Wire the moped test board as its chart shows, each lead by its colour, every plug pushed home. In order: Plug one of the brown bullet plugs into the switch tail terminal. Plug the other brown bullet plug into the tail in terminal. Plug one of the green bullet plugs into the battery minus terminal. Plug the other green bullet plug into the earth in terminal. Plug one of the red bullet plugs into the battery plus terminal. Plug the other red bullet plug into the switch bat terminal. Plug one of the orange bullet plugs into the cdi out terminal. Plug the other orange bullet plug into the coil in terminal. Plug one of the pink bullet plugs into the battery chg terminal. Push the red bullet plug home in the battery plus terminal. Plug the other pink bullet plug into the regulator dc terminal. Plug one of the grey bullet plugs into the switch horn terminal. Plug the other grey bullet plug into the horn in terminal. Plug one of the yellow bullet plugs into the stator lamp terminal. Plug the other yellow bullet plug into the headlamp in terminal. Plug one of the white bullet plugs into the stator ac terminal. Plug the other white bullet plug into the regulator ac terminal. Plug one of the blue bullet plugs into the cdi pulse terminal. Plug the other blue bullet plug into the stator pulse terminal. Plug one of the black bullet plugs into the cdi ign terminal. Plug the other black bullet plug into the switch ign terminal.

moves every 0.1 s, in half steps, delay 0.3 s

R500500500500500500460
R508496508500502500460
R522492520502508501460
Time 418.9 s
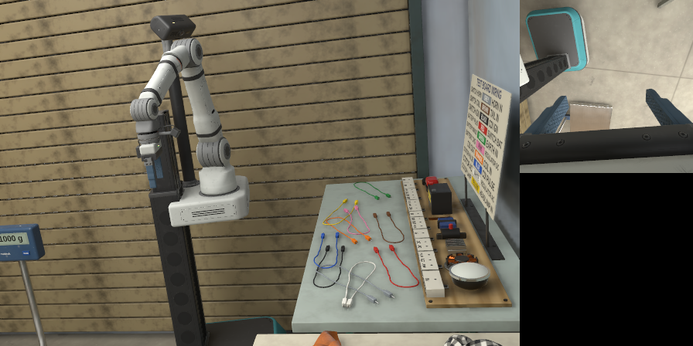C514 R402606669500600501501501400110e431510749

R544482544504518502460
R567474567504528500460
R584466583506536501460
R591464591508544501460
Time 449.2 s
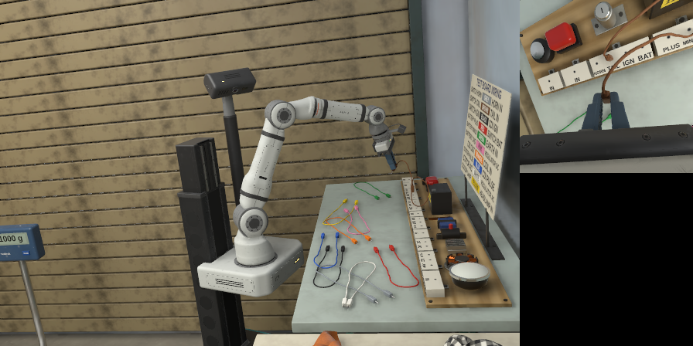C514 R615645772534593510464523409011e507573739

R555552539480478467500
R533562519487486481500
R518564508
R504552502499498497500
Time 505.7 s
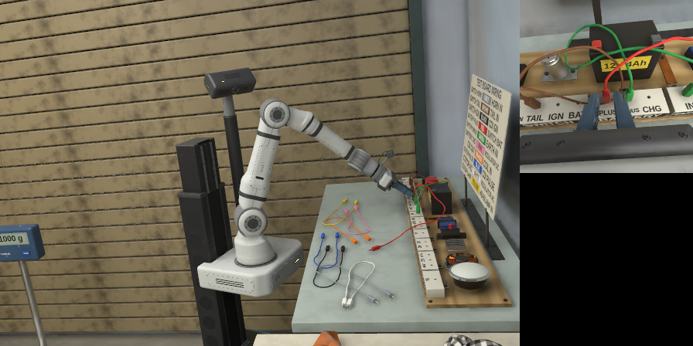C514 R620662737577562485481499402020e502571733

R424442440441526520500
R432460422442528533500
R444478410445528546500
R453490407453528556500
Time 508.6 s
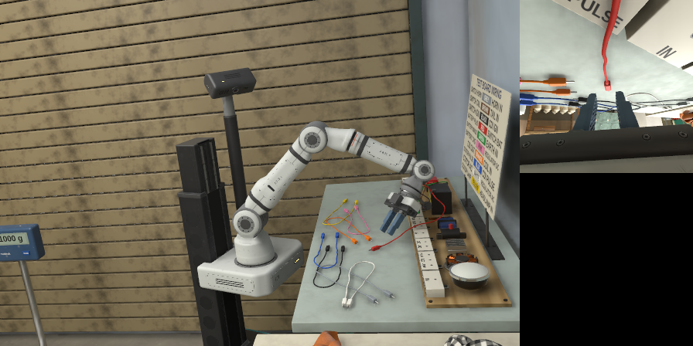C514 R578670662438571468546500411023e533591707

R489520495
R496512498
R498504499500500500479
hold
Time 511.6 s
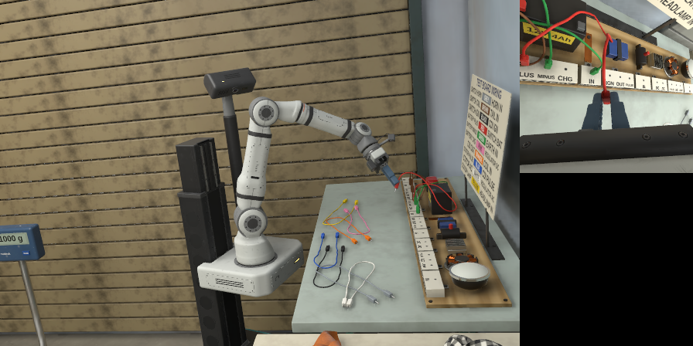C514 R603645714541572444491443419011e493568732

R576526595549484473500
R564538574538486484500
R548550550527490492500
R532556527515494496500
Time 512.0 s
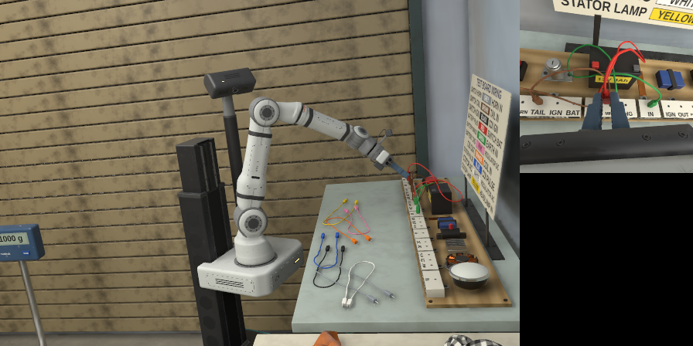C514 R618645736570567475486478403011e493568733

R517556512
R503546503
R493532501
R484518502
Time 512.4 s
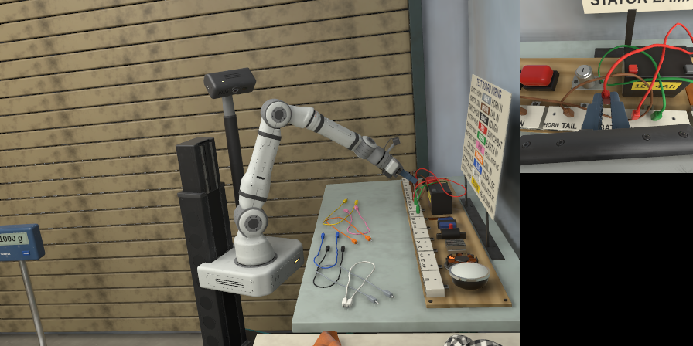C514 R628656748576564495493500400011e503571735

R479506504
R484500502
hold
hold
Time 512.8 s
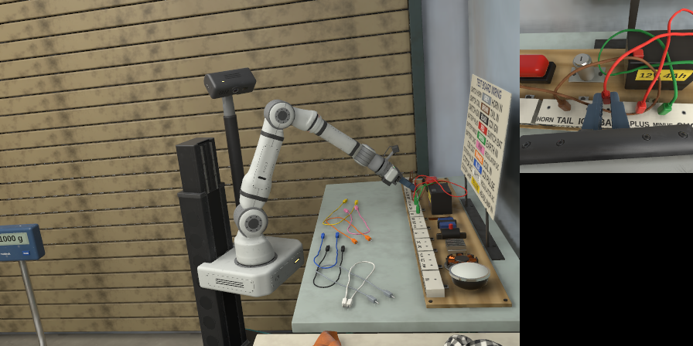C514 R627662749576564495493500400011e506572736

hold
hold
R503502499
R504506500
R503516499
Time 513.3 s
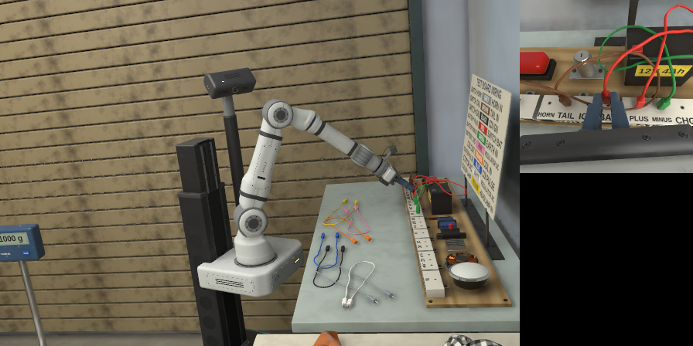C514 R625662749576564495493500400011e505572736

R502524501
R503532499
R507544499
R512556499
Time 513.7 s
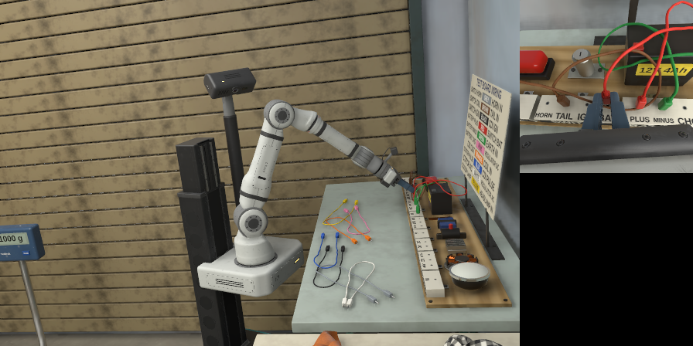C514 R626664749576564495493500400011e506572736

R513542499
R513538499
R511536500
R506520501
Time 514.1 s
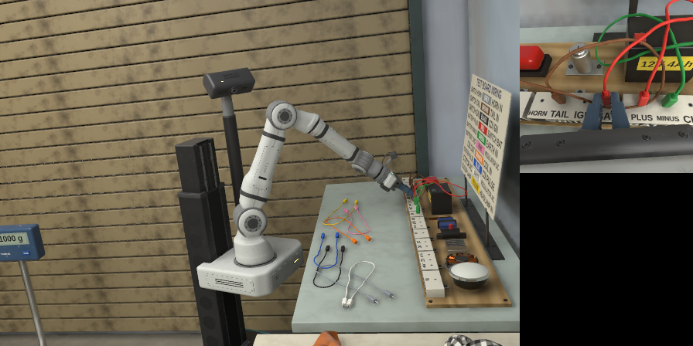C514 R626668749578562494493500400011e509573737

R500506500
R497502501
hold
hold
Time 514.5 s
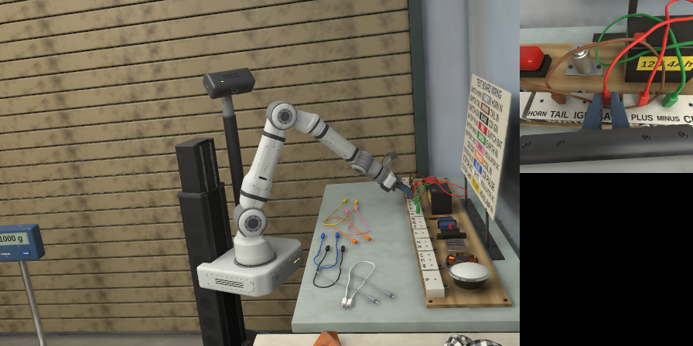C514 R626668749578563494492500400011e509573737

R499502502501500503510
R499502502501500503509
hold
hold
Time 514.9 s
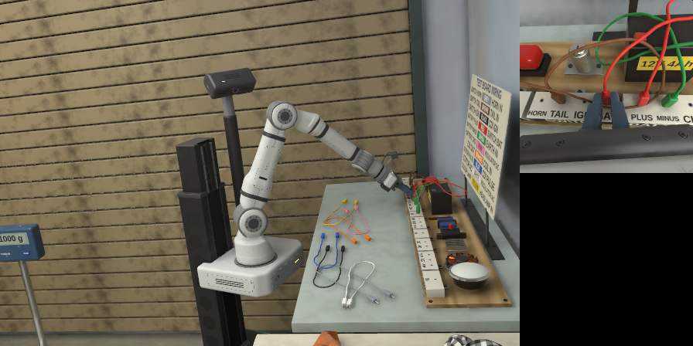C514 R626668749577564494493500400011e508573736

R498498499
R489484500
R478466501
R455438502496498500500
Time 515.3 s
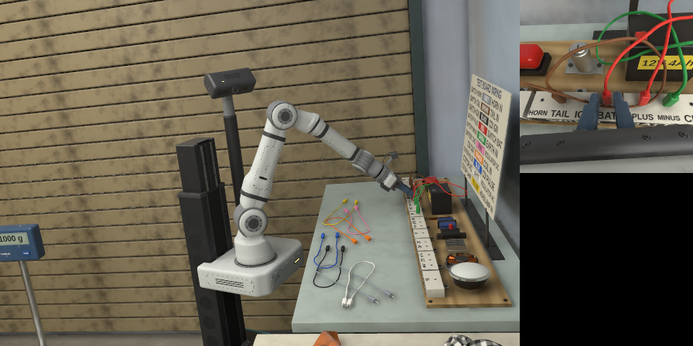C514 R626668749576564494493500400020e508573737

R436420500488496501506
R418412492468490503500
R412418481446482509500
R413436468434478515500
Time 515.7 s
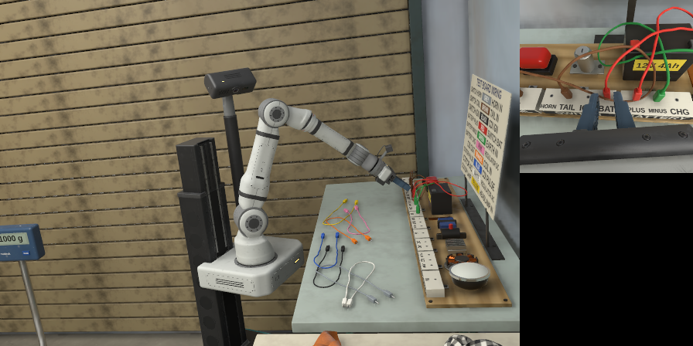C514 R619659749576564494493498400020e501570735

R416452457432476520500
R425470447432476525500
R431482439434478530500
R439494436436478535500
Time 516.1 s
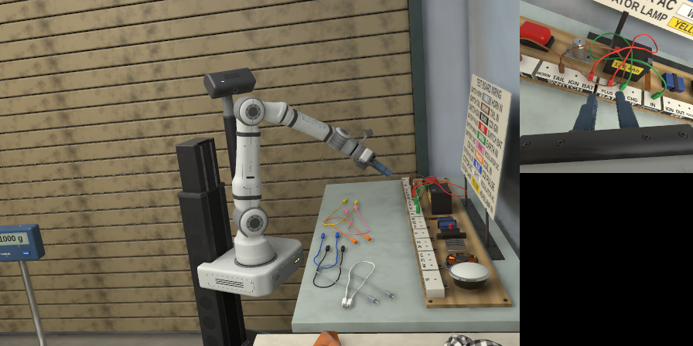C514 R602643745574564479507462408026e480565731

R444500434439476539500
R448506434442476542500
R451512432445476546500
R456516432448476549500
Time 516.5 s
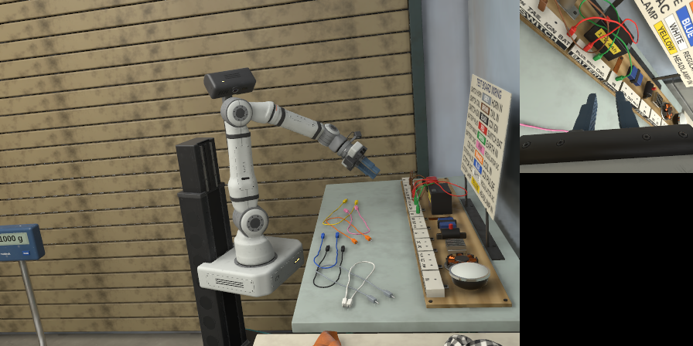C514 R589640734566565463530432433026e469565728

R459520434452476553500
R459526434458474556500
R461532435462474557500
R462540433465474559500
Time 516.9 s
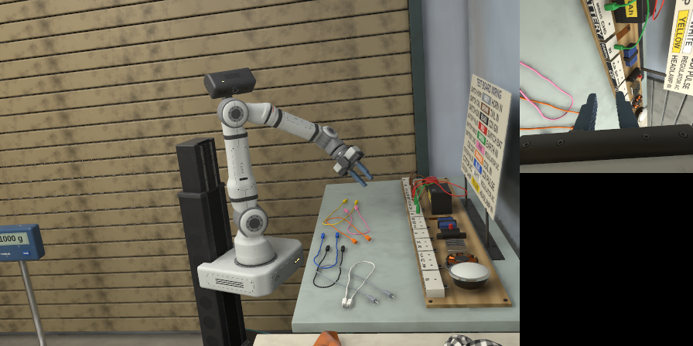C514 R578642718551567446566429475026e466565727

R466548434468474562500
R467560435474474563500
R469570441480476559500
R479570454487482545500
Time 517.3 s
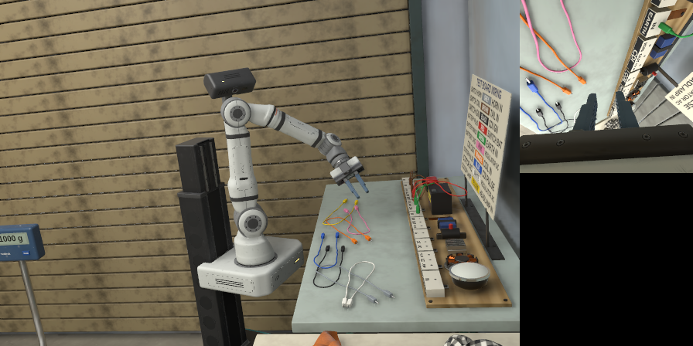C514 R570650704534569436591460505026e468565727

R490562469492488527500
R494546484
R497528492
R499512497500500500500
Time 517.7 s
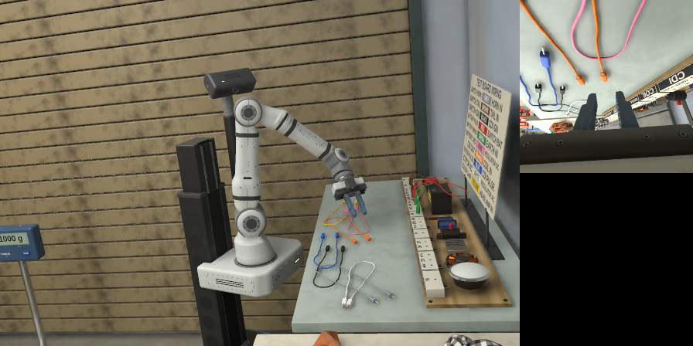C514 R565663693518570431597497523026e479565728

hold
hold
hold
hold
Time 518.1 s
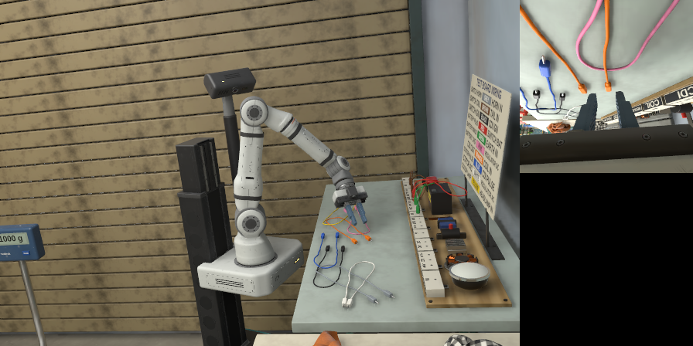C514 R564669691517570431597501525026e484566728

R509514469500500500495
R517526442
R517534442502498501500
R510530463503498499500
R504524480
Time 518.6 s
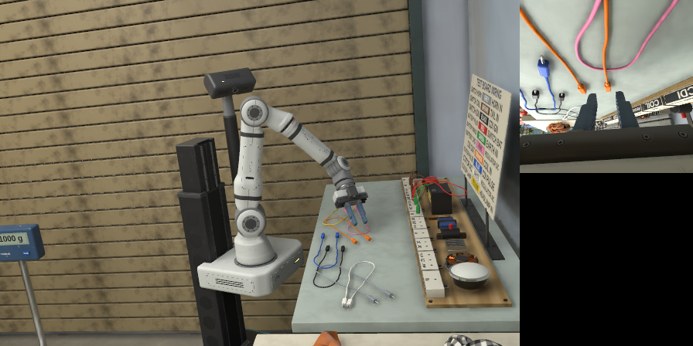C514 R565670690518570431597500525026e486566728

R503520488
R502512496
R500504500500500500479
R500500500
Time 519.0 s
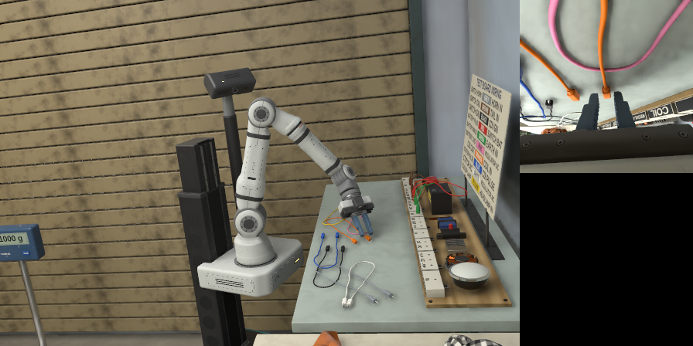C514 R568676680518571432597500525021e492567726

hold
hold
hold
hold
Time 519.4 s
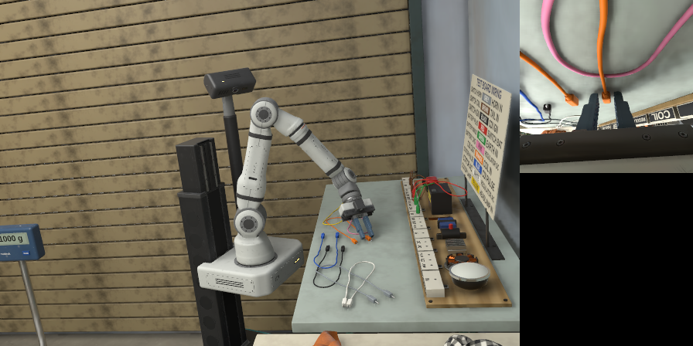C514 R568678680518571432597500525021e494568725

R500498500
R500482500
R502462501501502498500
R508436501511512490500
R519418502523522482500
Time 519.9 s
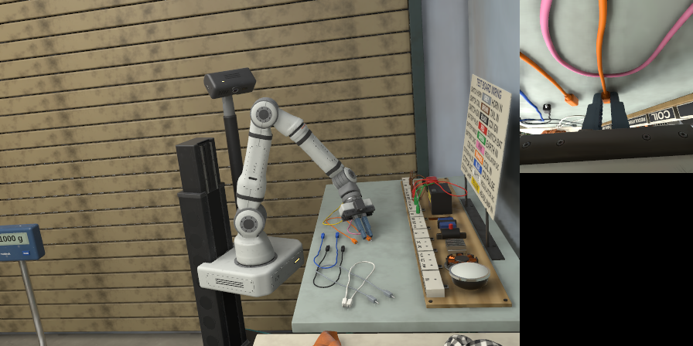C514 R568678680518571432597500525011e494568725

R528416501534534473500
R537428501539542467500
R543442502542546464500
R545452502544544465500
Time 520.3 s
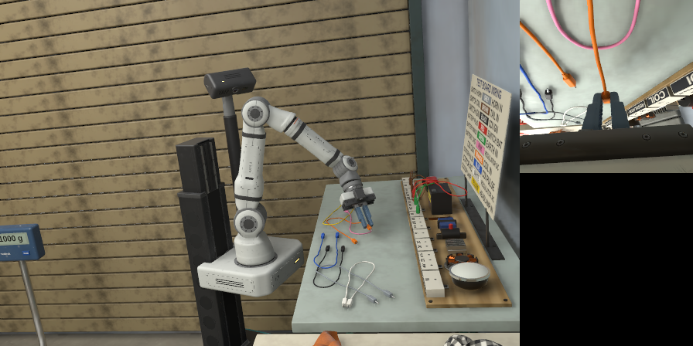C514 R570666680517575436598492517011e485566726

R547460503544544465500
R551468503544546465500
R554474502544546465500
R554476502542546464500
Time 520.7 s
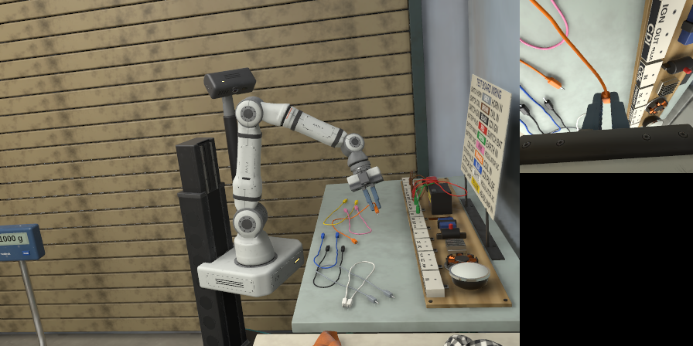C514 R578653680520587455593469480011e482566725

R556480503542544464500
R559486504542544464500
R562492503545546463500
R565496502545546463500
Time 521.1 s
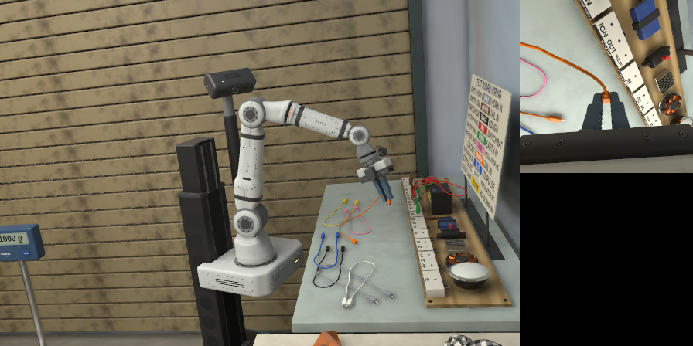C514 R589647681531592475570460441011e485566722

R567506501542544464500
R567516501542544464500
R560534502539542467500
R548548501535536470500
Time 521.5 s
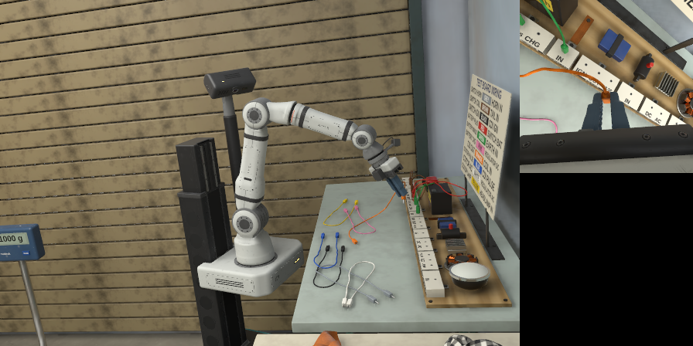C514 R602645682549587491535470411011e490567719

R532558501525526478500
R516560498515516487500
R504548502507508494500
R493534501
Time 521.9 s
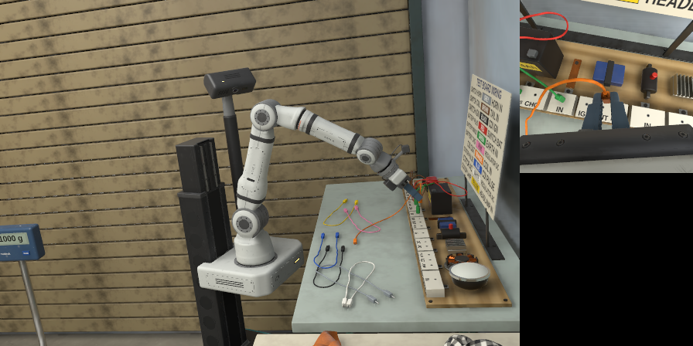C514 R614651682566575496502493400011e496569716

R482516505
R478508506
R485500504
R493500501
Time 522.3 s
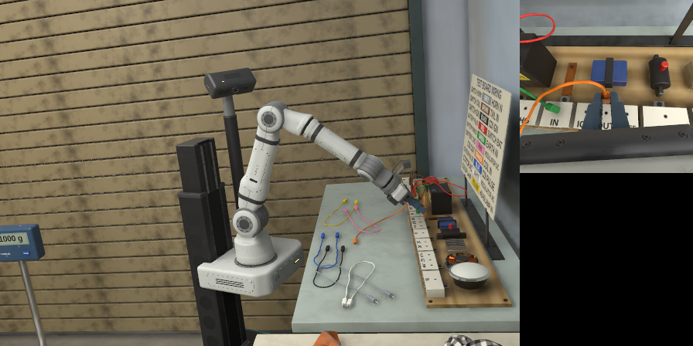C514 R616661682570571496494500400011e501571714

hold
hold
hold
R501502503
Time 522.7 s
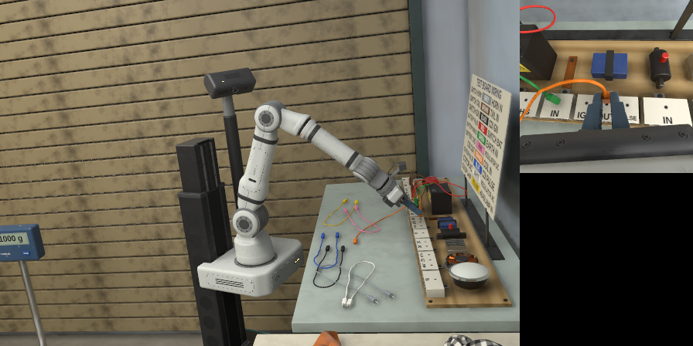C514 R613662683570571496494500400011e499570715

R502506505
R502514505
R502522501
R503530499
R507546499
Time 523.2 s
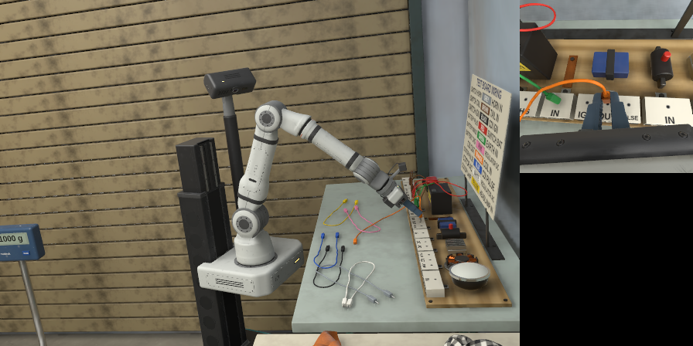C514 R613663683570571496494500400011e499570715

R512558499
R512564499
R511536500
R506522501
